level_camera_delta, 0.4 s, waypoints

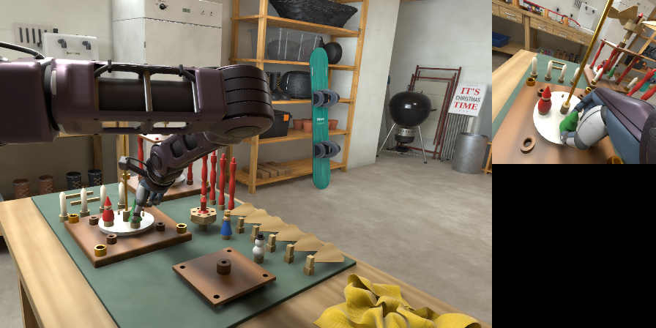R -233 343 779, -35 93 -7, -22 -1 97, 18, tips 13 18 104, 13 61 105, 6 37 62, -8 33 55, -18 33 50. Base. Camera 422, 1 26 96, 100 -6 0

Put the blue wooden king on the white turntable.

R513459502500501500499t500500501i500499500m500500500r500500500l501500500 B500500500
